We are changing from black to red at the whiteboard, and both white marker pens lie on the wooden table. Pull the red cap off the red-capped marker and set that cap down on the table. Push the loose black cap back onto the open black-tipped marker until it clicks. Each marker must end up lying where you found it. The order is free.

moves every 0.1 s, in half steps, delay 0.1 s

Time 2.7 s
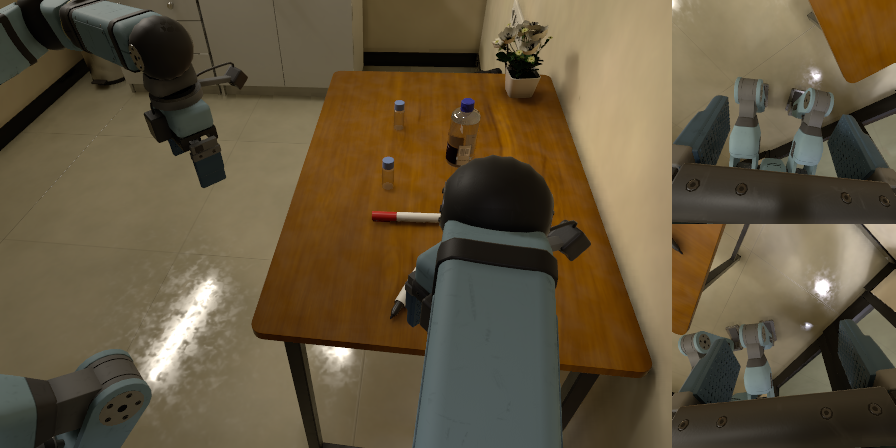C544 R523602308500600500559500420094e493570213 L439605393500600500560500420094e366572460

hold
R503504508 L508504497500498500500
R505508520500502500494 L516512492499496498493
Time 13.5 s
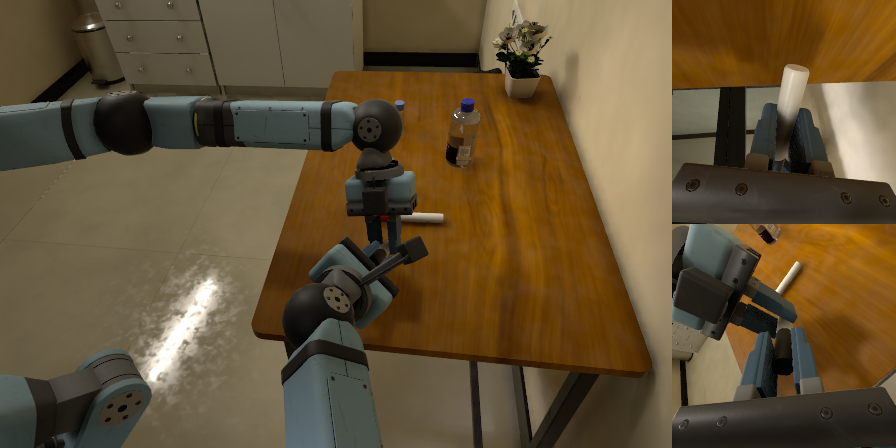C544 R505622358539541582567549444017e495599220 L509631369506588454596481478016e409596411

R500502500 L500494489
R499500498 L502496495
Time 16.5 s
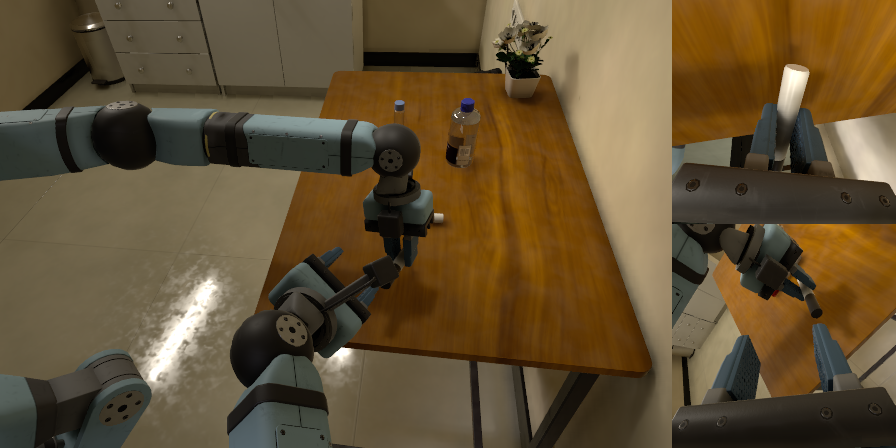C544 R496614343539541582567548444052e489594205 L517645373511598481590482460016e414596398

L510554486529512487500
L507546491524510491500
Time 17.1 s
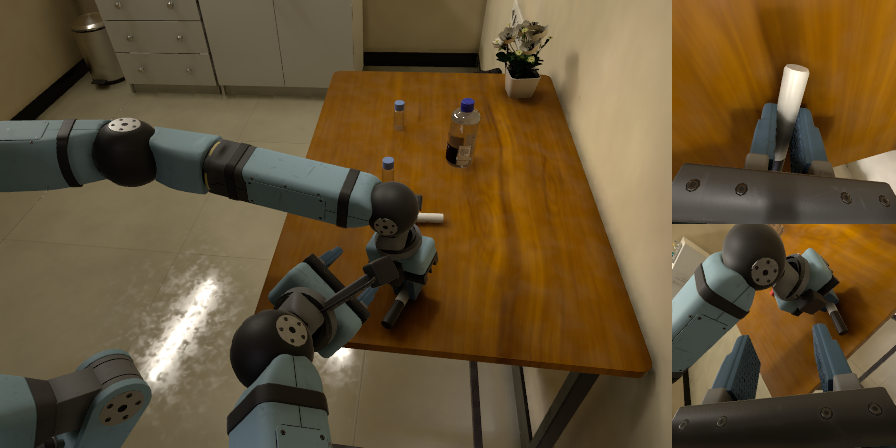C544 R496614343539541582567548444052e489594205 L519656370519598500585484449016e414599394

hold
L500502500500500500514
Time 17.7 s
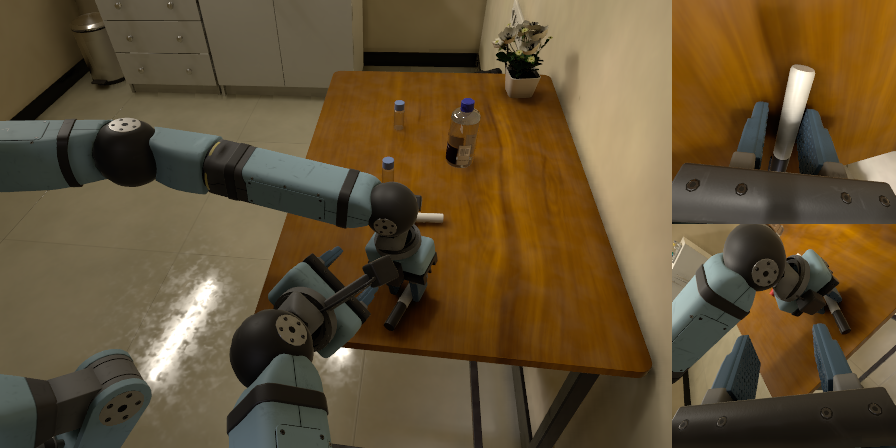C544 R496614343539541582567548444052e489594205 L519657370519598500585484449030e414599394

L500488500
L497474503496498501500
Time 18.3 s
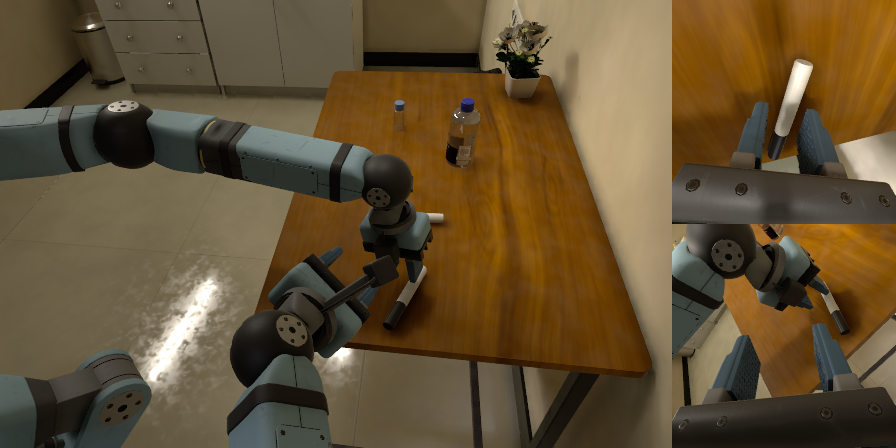C544 R496614343539541582567548444052e489594205 L514644376520597487590477463036e410596407

R503504509496502501500 L464460549470480498500e459502593
R507508521492506503500 L464464549469480496507
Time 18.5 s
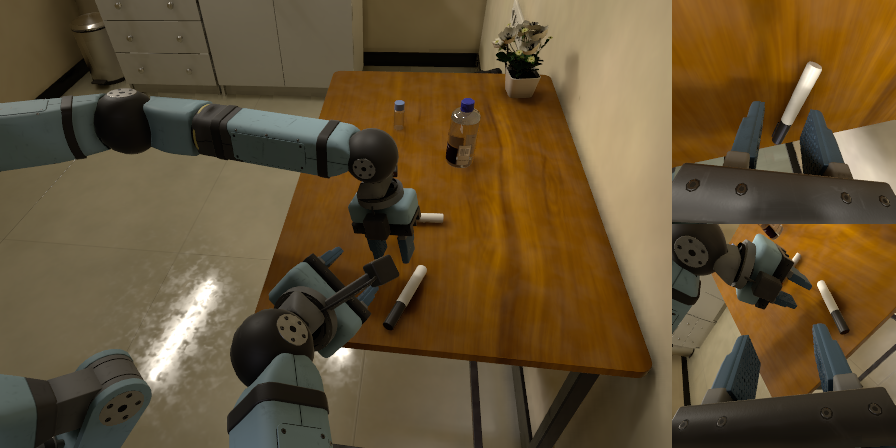C544 R496614344540542582567548443052e490594207 L512641380521596480592474470036e406596417

R515518541487512505500 L463466551469478496500
R523526560481518507500e538502595 L463470551469478496500
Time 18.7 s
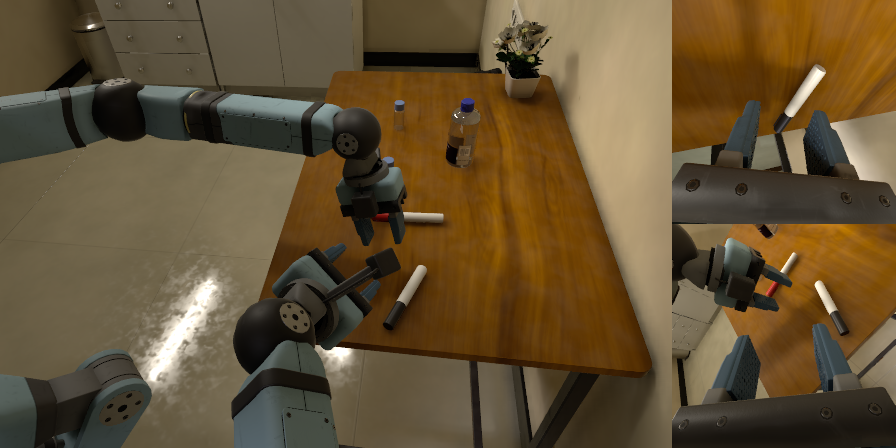C544 R498617350543548576562546436052e493595213 L506636387526591469593468484043e400598427

R529532570476522509500 L464470553470478494500
R529534575474524509500 L462468554469480492506
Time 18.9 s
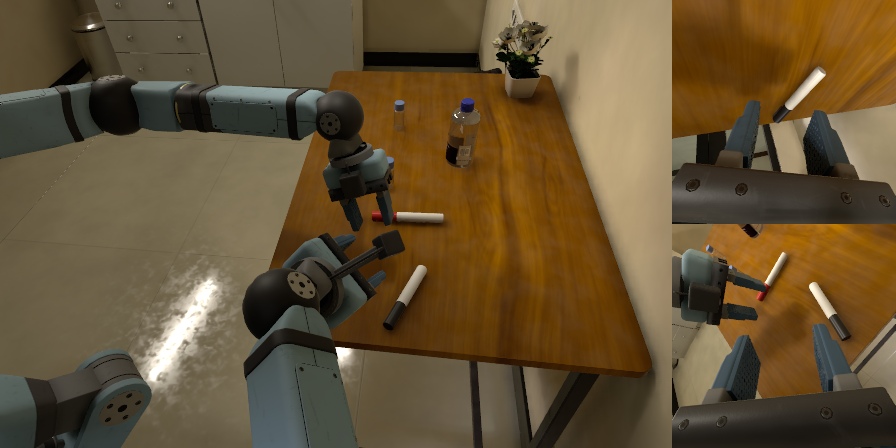C544 R502620358547557567554541427052e498595225 L502632392531587461593464496050e394600435

R528534577474526511500 L461470552469480490500
R529532577475526513500 L464470553471478489500
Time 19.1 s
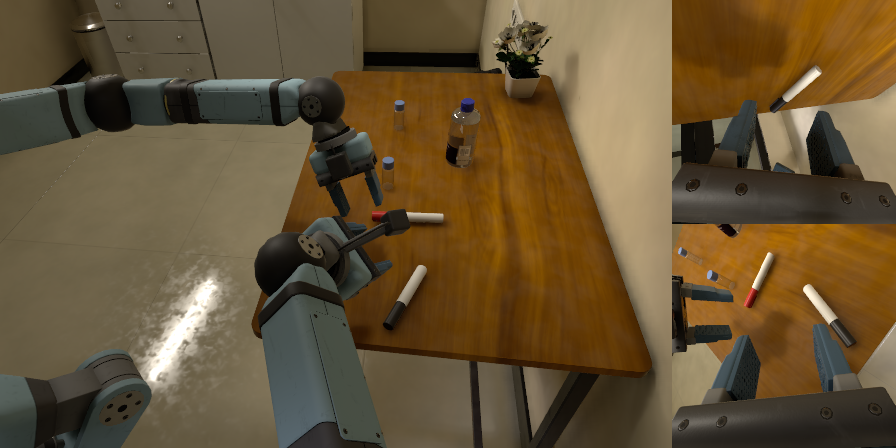C544 R504623364550563559547537420052e501595239 L499630397536582456592461504049e386604442

R529532577475524513500 L464470553473478489500e432524554
R527534575476524515500 L464470553473480489507e431520550
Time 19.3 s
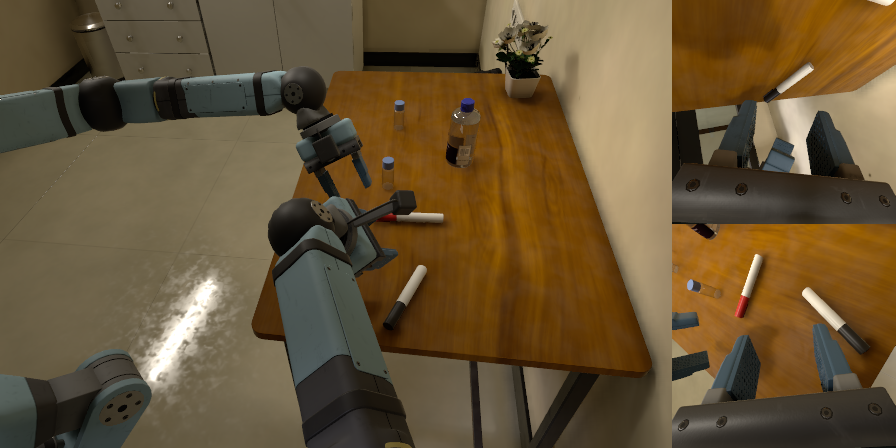C544 R508627373552571548538531413052e502595252 L495626403544575451589459516049e379607448

R526534578476524517500 L464468555472480487500
R528532577478524516500 L465470557473478484506
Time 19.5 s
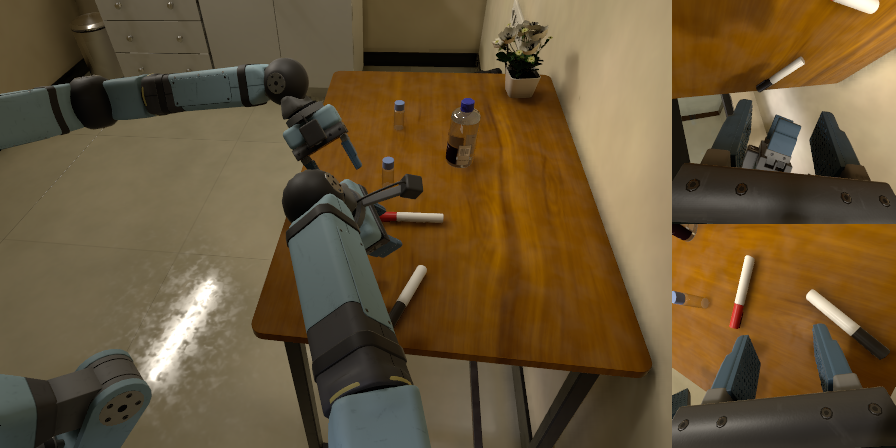C544 R510631381551578536528525407052e502595265 L491623409552568447586457528056e371609453

R527532575478524516500 L463470558475478483500
R525532576479524518500 L464470555475480483500
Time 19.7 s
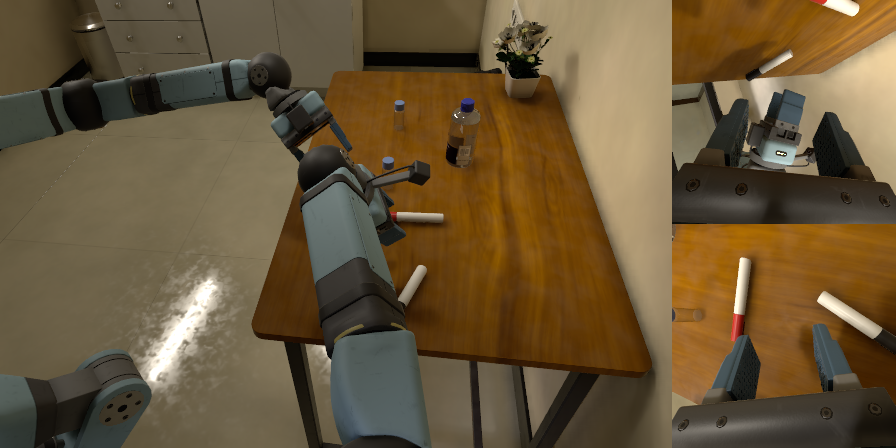C544 R514634390548584525517519403052e500595278 L487619415560559446580454539062e363613457

R526532578481524519500 L468472547479484484500
R526532578482524521500 L476478538485486486500
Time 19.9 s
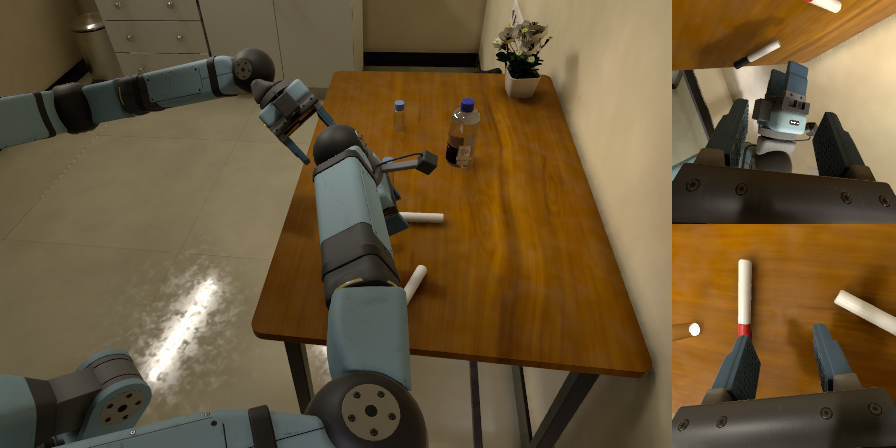C544 R516638398543589514507512401052e496596291 L484616421567550446574453548062e356616460

R524530574484524521500 L487486524491490493500
R522526568488522519500 L495494510495496498500
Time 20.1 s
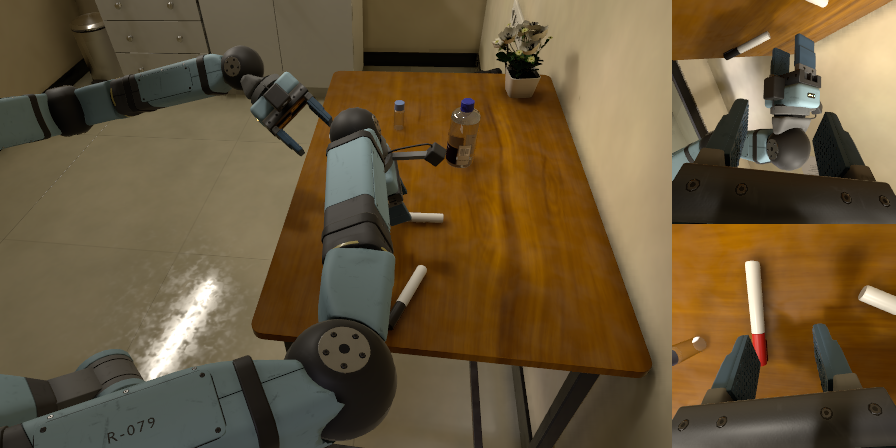C544 R519642408535594502495504400052e489596305 L482614424571546447570453554062e353617461

R516520550490516514500 L499498503
R511512530494510508500
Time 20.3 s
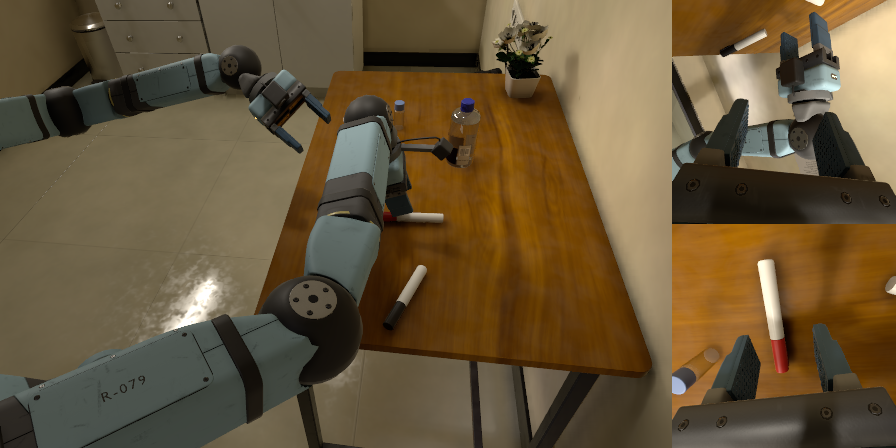C544 R520644412531595498490501400052e483596316 L482614424571545447570453554062e352618461

R507504513 L499500498
hold
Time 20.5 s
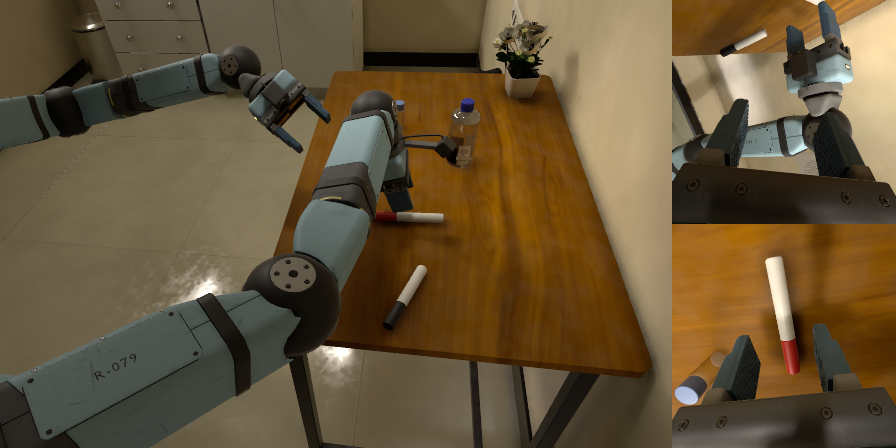C544 R521644414529596496488500401052e480596319 L482614424571545447570453554062e352618461

hold
hold
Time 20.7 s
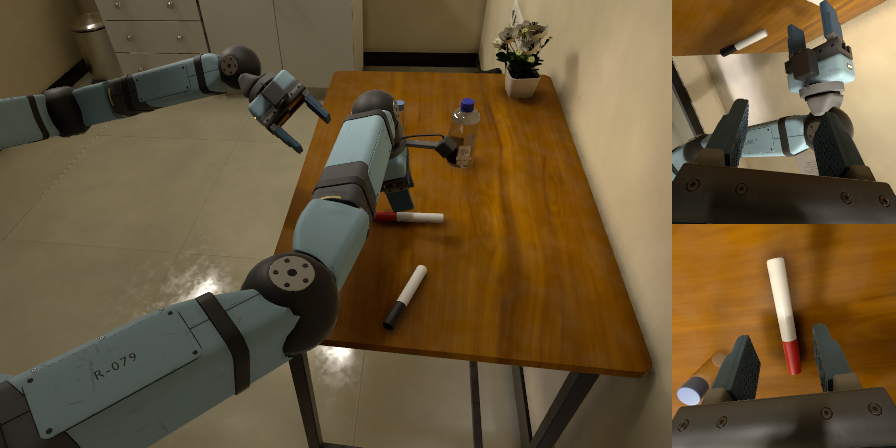C544 R521644414529596497489500401052e480596319 L482614424571545447570453554062e352618461

R506510500500500500495
R514520497500500500486 L500500500
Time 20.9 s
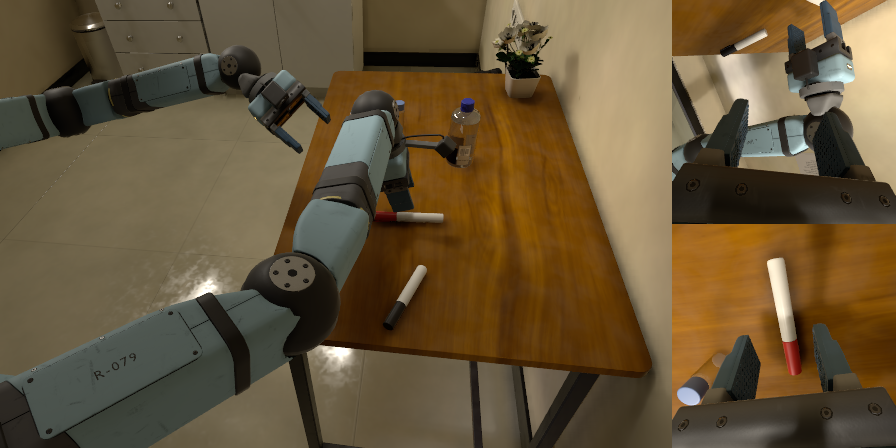C544 R522645414529596497489500401052e480596319 L482614424571545447570453554062e352618461

R522530496
R530538494
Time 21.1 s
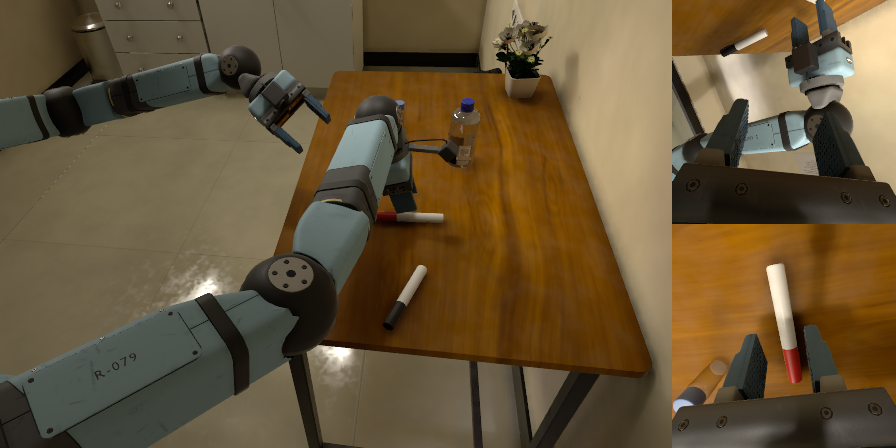C544 R524648414529596497489500401038e479597320 L482614424571545447570453554062e352618461

R530540494
R526534495
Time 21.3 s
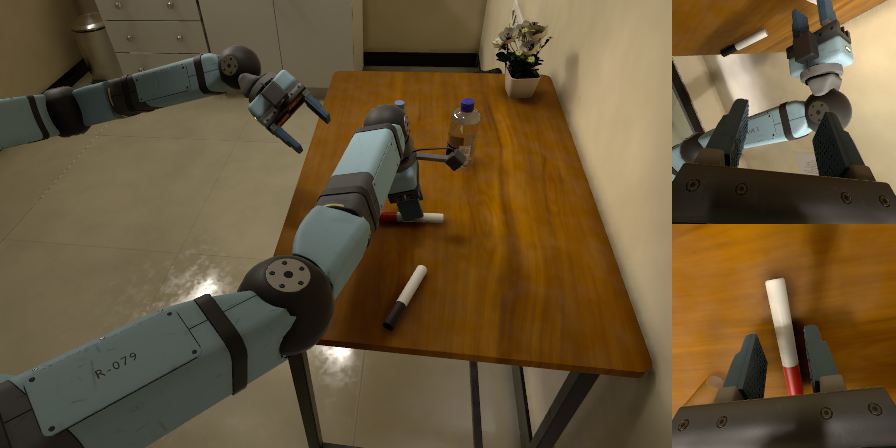C544 R528654413529596497489500401038e478599321 L482614424571545447570453554062e352618461

R518524498
R511516500
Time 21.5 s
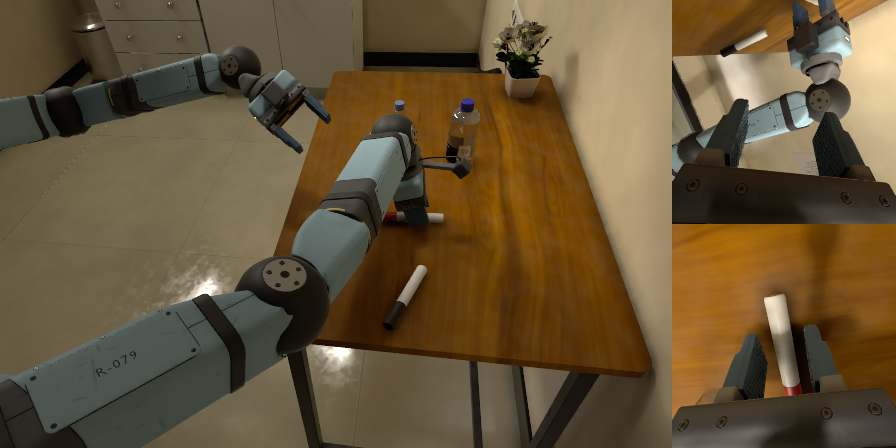C544 R530655412529596497489500401038e477600322 L482614424571545447570453554062e352618461

R506508500
hold
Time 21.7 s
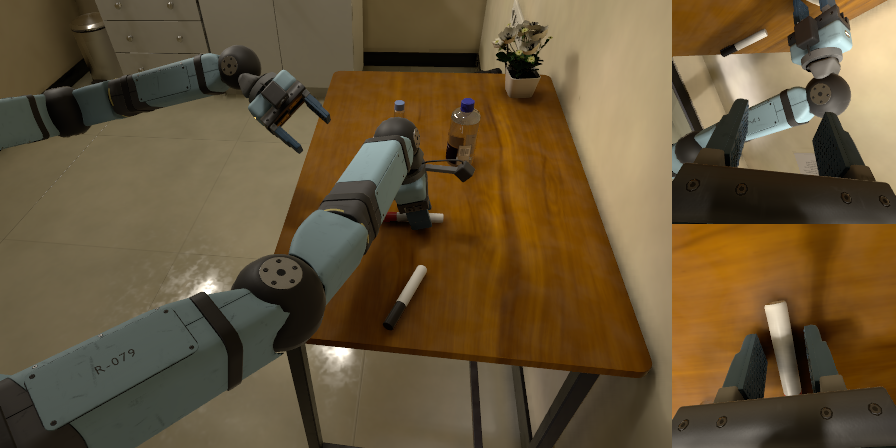C544 R530657412529596497489500401038e476600323 L482614424571545447570453554062e352618461

hold
R498500501500500500462
hold
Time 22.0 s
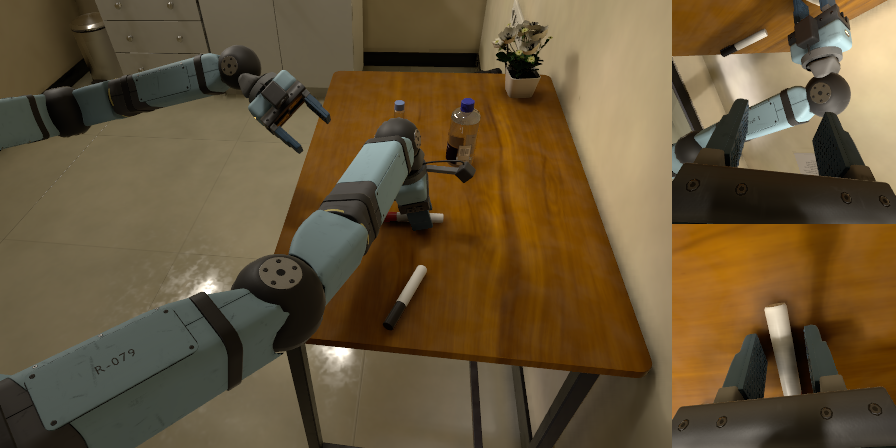C544 R530656412529596497489500401038e476600323 L482614424571545447570453554062e352618461

R500500500
hold
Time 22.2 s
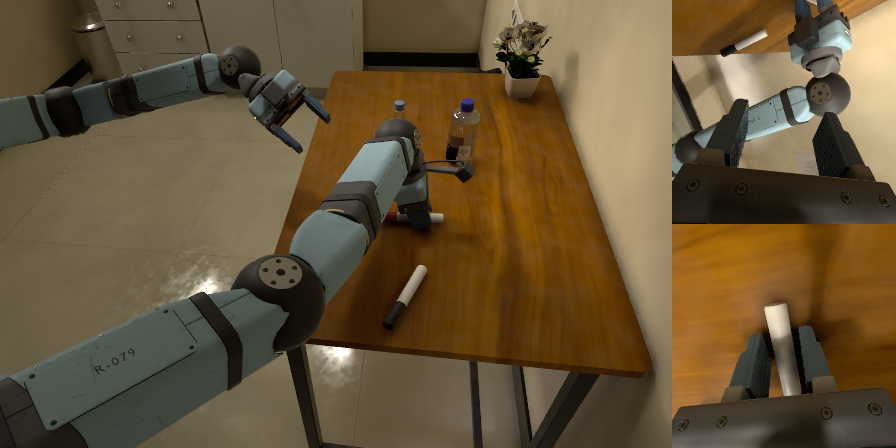C544 R530657412529596497489500401016e476600323 L482614424571545447570453554062e352618461

hold
hold
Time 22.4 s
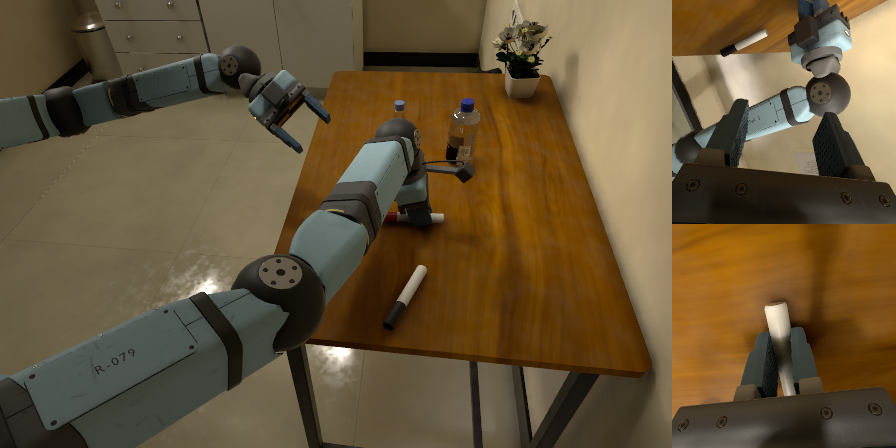C544 R530657412529596497489500401016e476600323 L482614424571545447570453554062e352618461

R498490501501500504500
R498478501503502508500 L502500499499500498500
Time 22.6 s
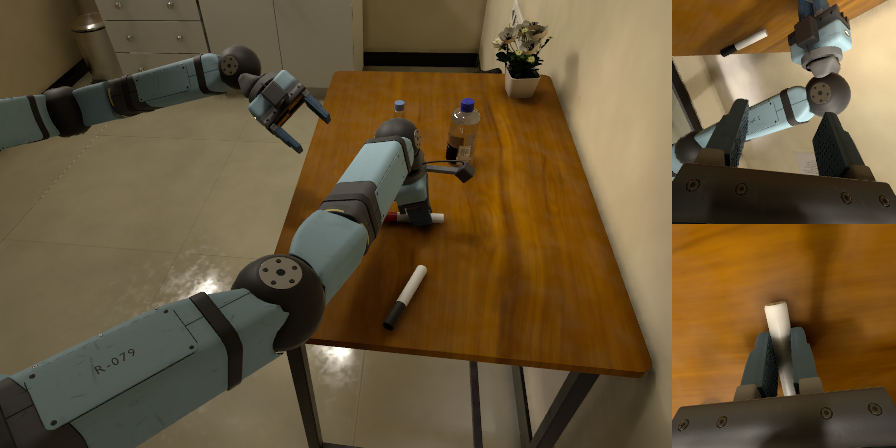C544 R530656412529596497489500401016e476600323 L482614424571545447570453554062e352618461

R494464500505508515500 L506500500499500496500
R489454500508512523500 L513502500496502495500
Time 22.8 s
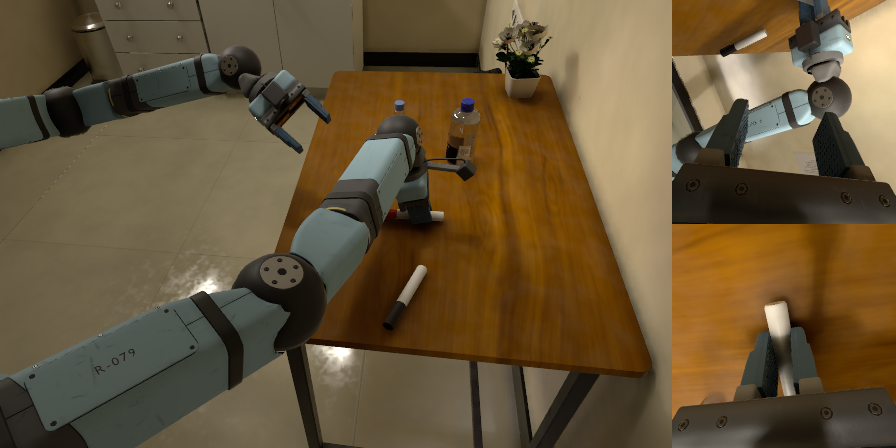C544 R530653413525597498487501401016e477598323 L482614424572545446570453554062e353618460

R485450501512514528500 L523502500493504492500
R481450500515514531500 L532504501491506486500
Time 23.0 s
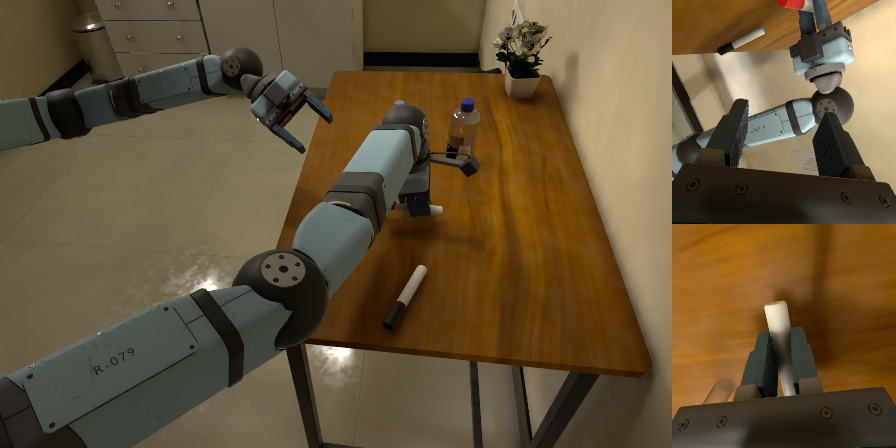C544 R528648413516599500482503402016e478596322 L484614424572542445569452554062e354620459

R477450500516514533500 L538504499490508484500
R475450501516516533500 L539504501488506485500
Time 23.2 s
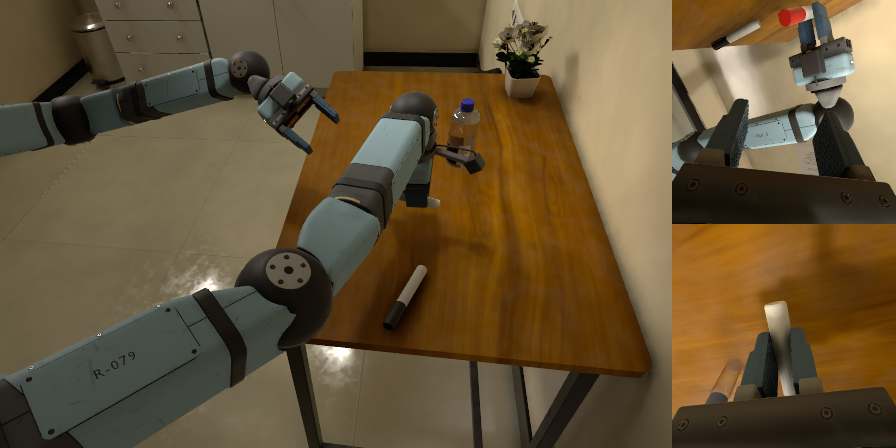C544 R526642413504600506476507403016e480595319 L488615424573536441568450554062e358624455

R475450502517516530500 L539502501488506483500
R475450502517514530500 L540504499488506483500
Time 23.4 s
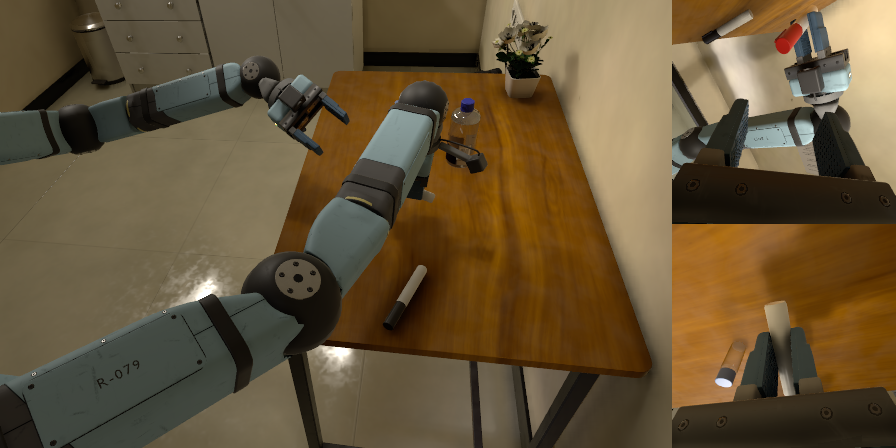C544 R523637413493599512469510405016e482595317 L492615424573529438566449555062e362627451

R479454501516512526500 L540504492488506485500
R484462502514512521500 L538502488488506485500
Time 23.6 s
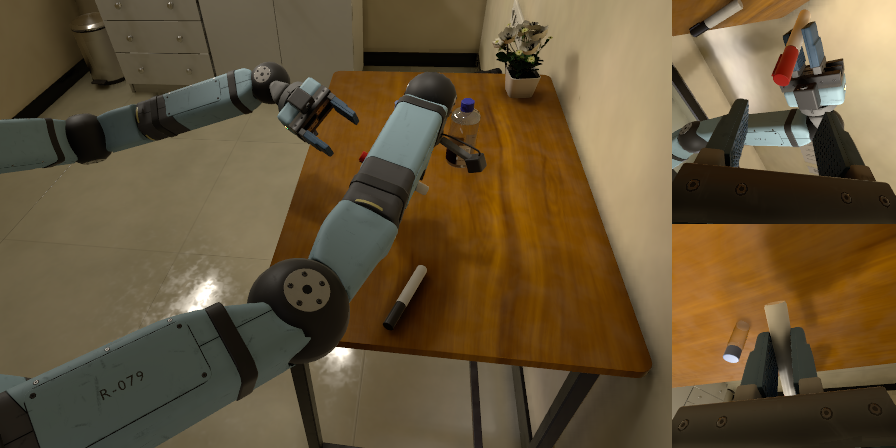C544 R521631413483597519463512408016e484595314 L496615424573521435565448555062e366629447

R489476500509508514500 L538504480492506488500e538510465
R494490500505504507500 L536504475495504491500e534502471
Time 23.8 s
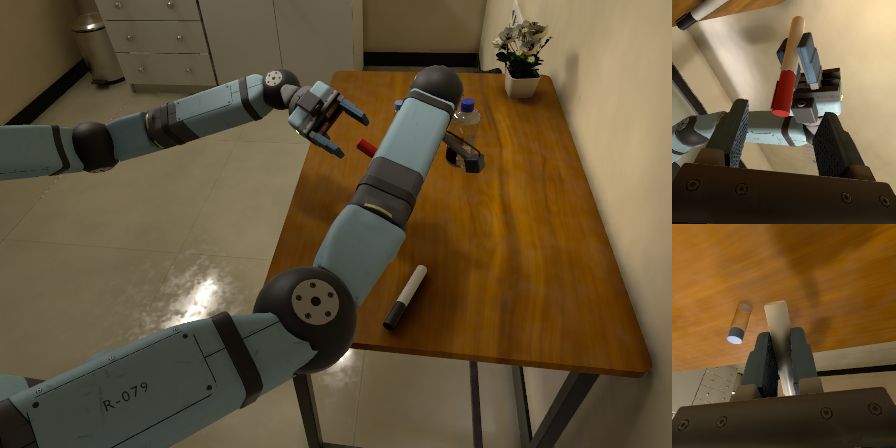C544 R519627413478594525458514410016e485595312 L500616422572515432563446556062e371631443

L528502477496502495500
R500500500501500502500 L519502483
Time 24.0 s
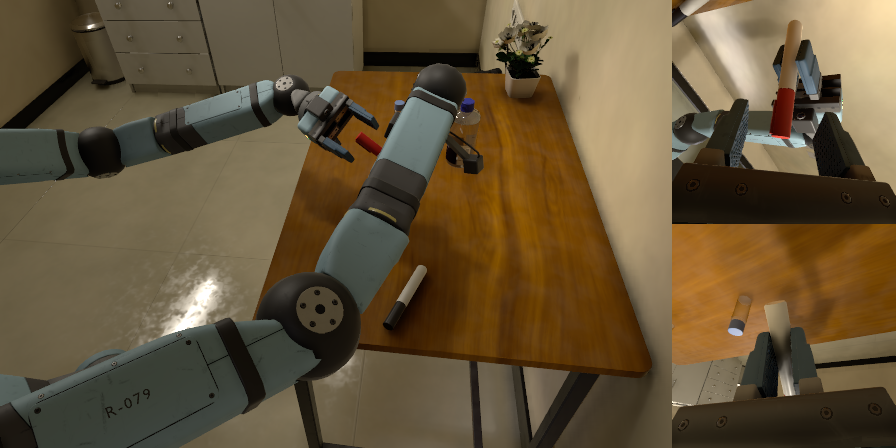C544 R519627413476594526457514411016e486595312 L505616419571511431563446556062e374631440

L509500490
hold
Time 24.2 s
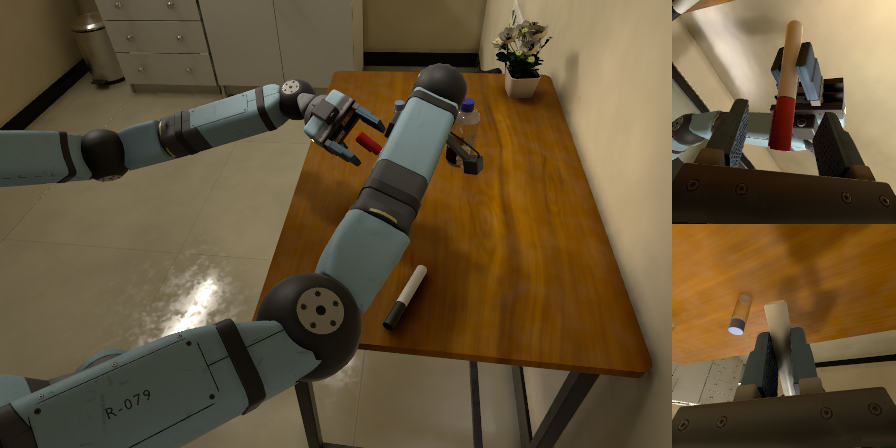C544 R519627413476593526457514411016e485595312 L506616418571511431563446556062e375631439

hold
hold
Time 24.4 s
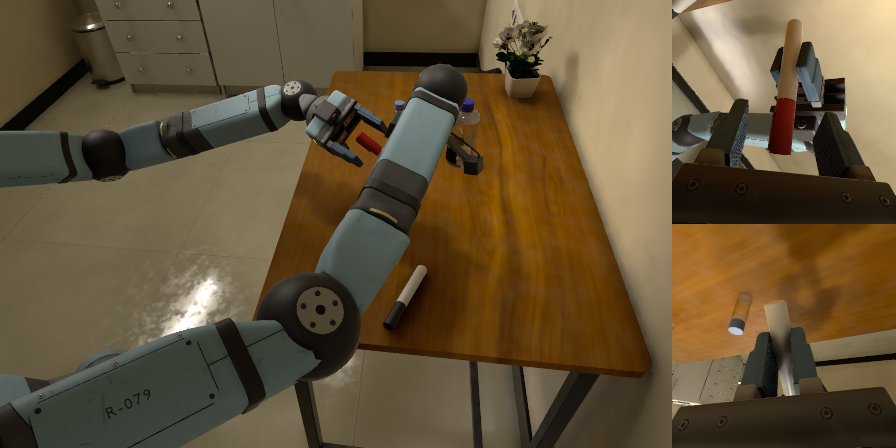C544 R519627413476593526457514411016e485595312 L506616417571511431563446556062e375631439

hold
L500500500500500500460
L500500500500500500460
L500500500500500500460
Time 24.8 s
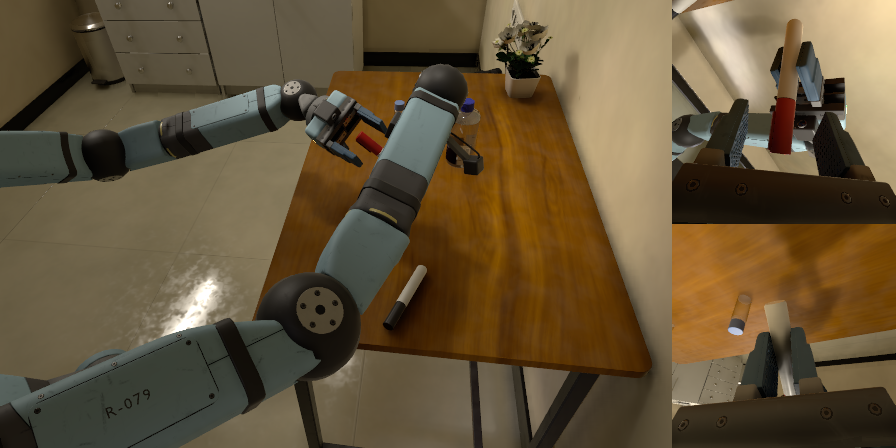C544 R519627413476593526457514411016e485595312 L506616417571511431563446556061e375631439

L500500500500500500460
L500500500500500500461
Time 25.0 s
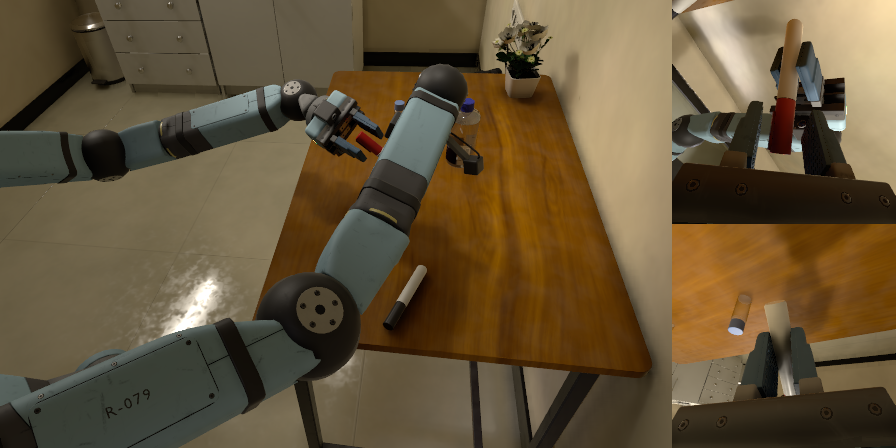C544 R519627413475593526457514411016e485595312 L506616417571511431563446556020e375631439

hold
hold
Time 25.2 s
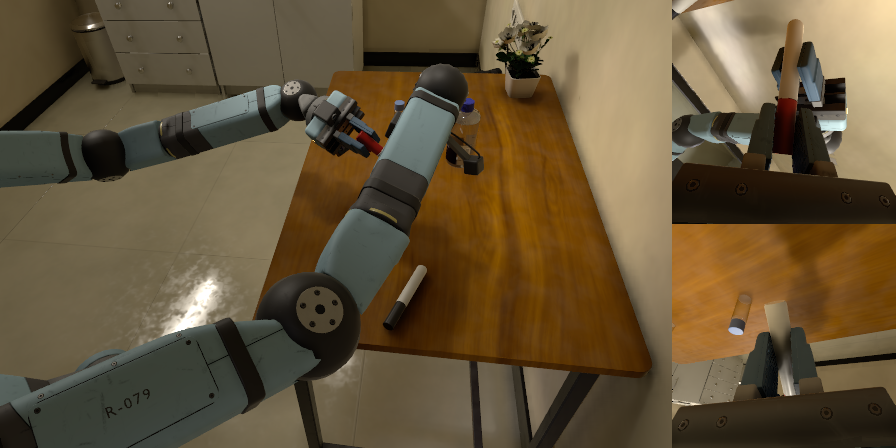C544 R519627413476593526457514411016e485595312 L506616417571511431563446556019e375631439

R502502499 L495496504
R506506498 L489490506
R514510493 L479484507
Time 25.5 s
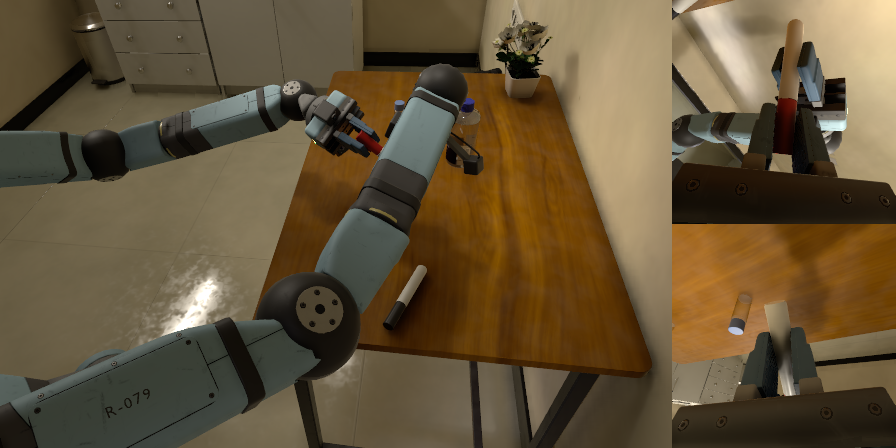C544 R519627413475593526457514411016e485595312 L505616418572511431562446556019e374631440

R518514491 L476480509
R511510496 L479484507
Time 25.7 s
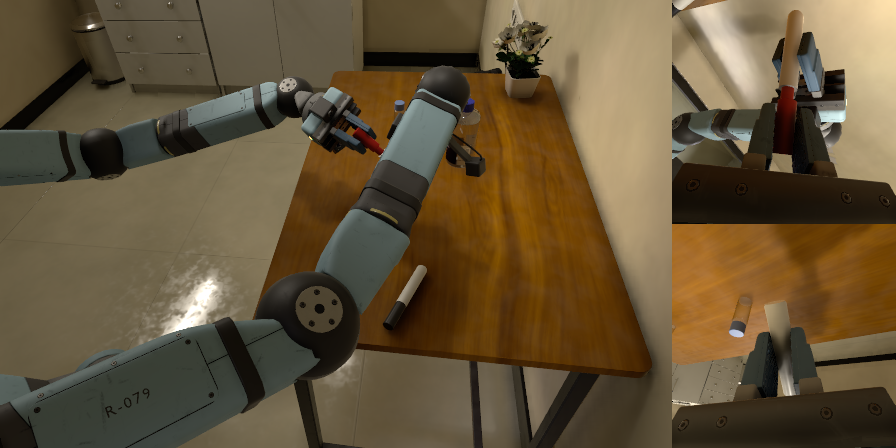C544 R520628412475593526457514411016e485596312 L503614419572511431563446556019e372631442

R508506497 L485488505
hold
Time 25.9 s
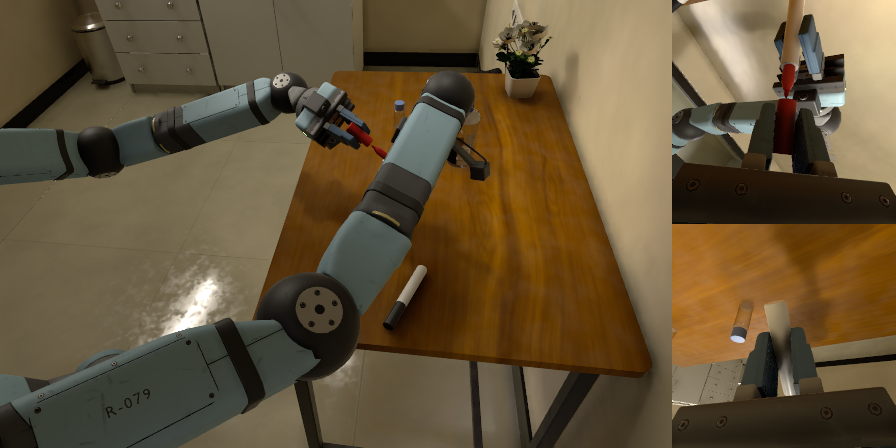C544 R522629412476593526457514411016e485596312 L501612420571511431563446556019e371631443

R502502499 L498498501
hold
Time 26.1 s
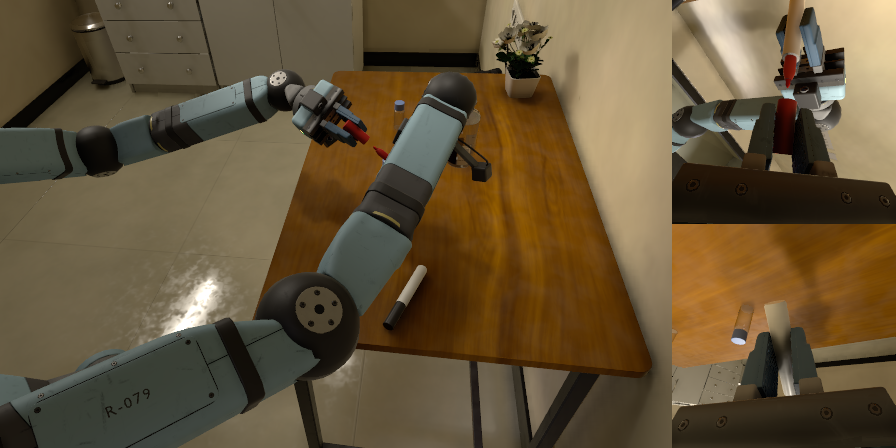C544 R522629412476593526457514411016e485596312 L500612420571511431563446556019e370631443

hold
R503506501498498494500 L497508503502500506500
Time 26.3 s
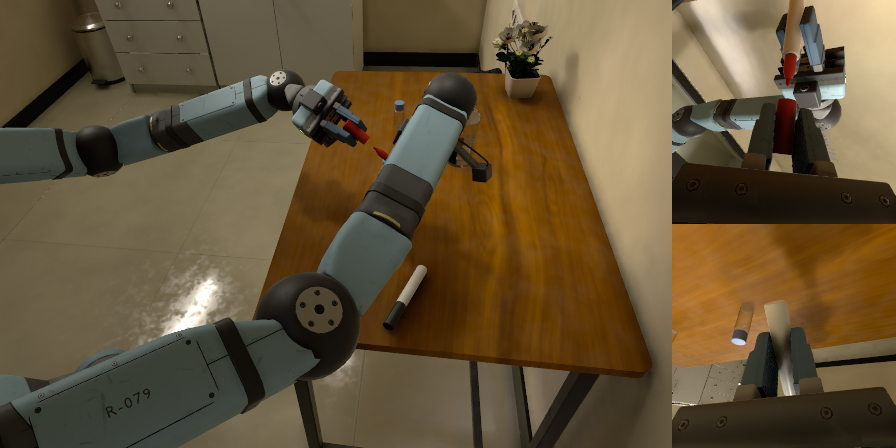C544 R522630412476593526457514411016e485596312 L500612420571511431563446556019e370631443

R504514501494494489500 L494518506504500511500
R509526501490490484500 L490532512507500519500
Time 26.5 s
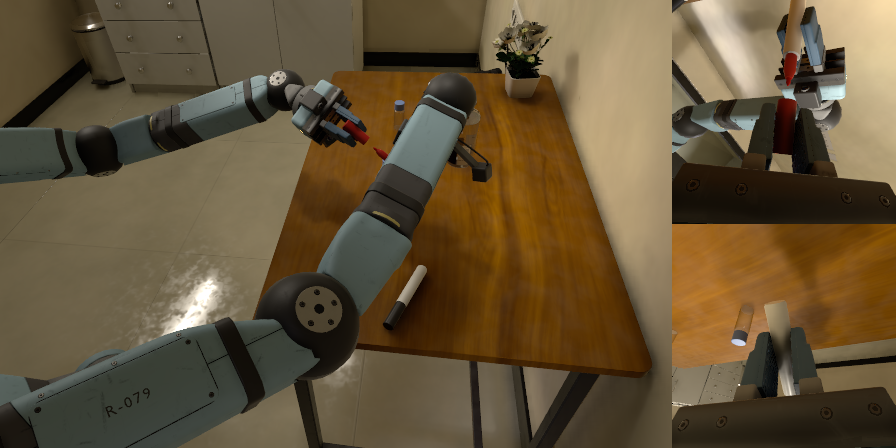C544 R522631412478594525458514410016e485595313 L500613420571514431564447556019e370630444

R513538502486488478500 L485544516510500528500
R515544501482488473500 L480550522512500534500
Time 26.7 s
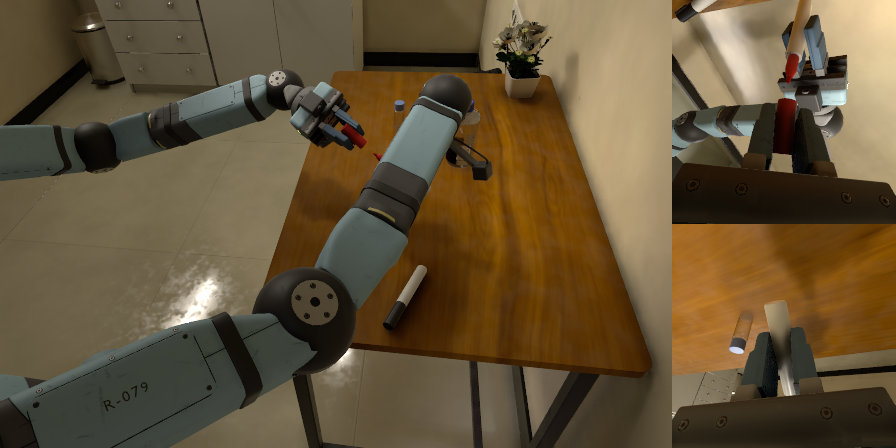C544 R524635412485597518465512407016e483595316 L498619422569524432570453554019e368628447

R517544500481486471500 L476552523513500536500e487464528
R518544502483484470500 L476554523513500536500
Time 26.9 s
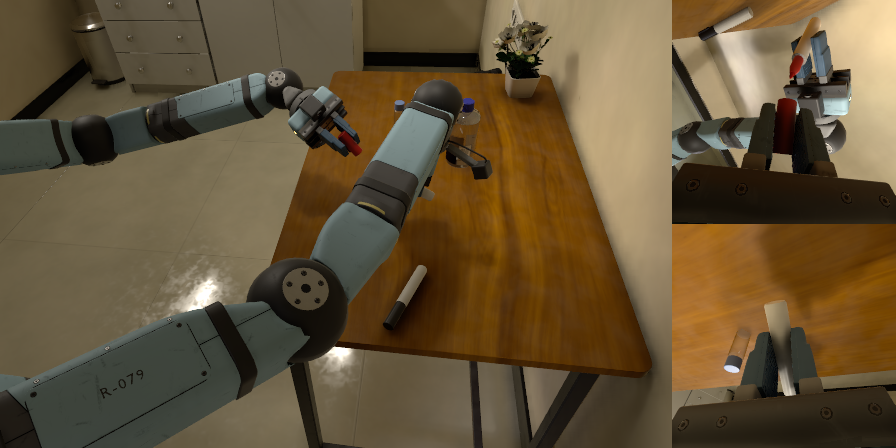C544 R526640412496599510471508405016e481595319 L495624424565537433576460552019e367624450

R518544502485484469500 L477554525515500535500
R515546501487486469500 L478554523513500536500
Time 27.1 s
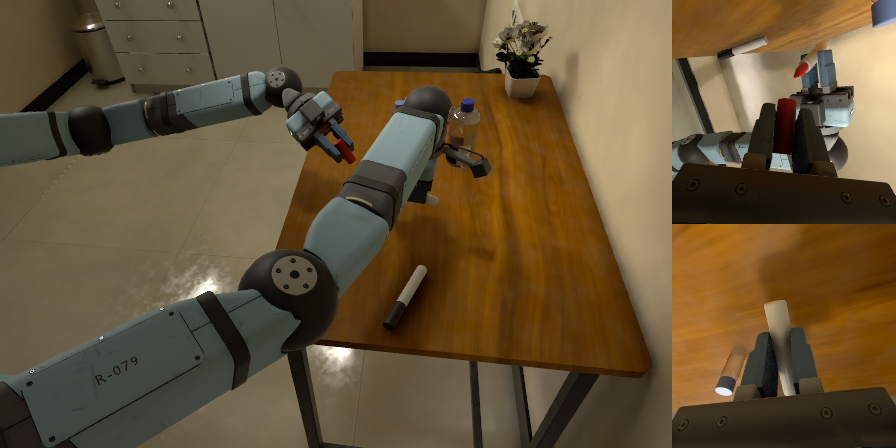C544 R528645412507600504477506403016e479595322 L493630427559548435581468550019e366621452

R513546502487486471500 L478554523513500536500
R509542501489486474500 L480554520513500536500
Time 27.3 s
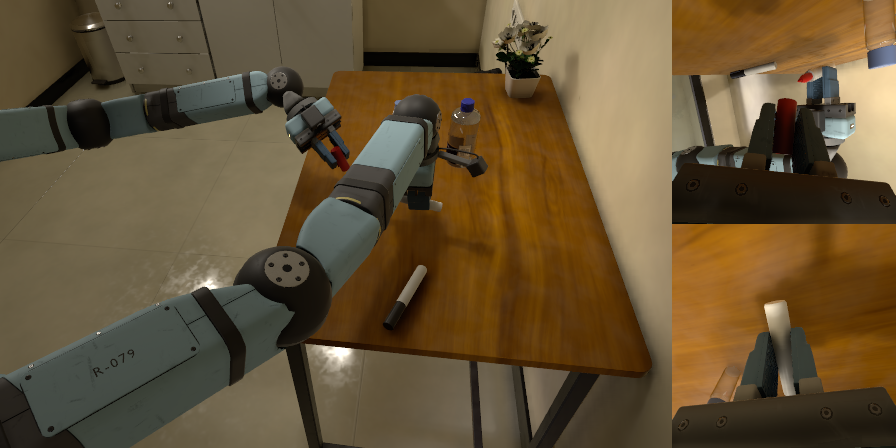C544 R529649412515599501482504402016e477597323 L491635429554556437583475549019e367618452

R506536500490490478500 L479554518513500536500
R506526500495494485500 L482554515512500534500
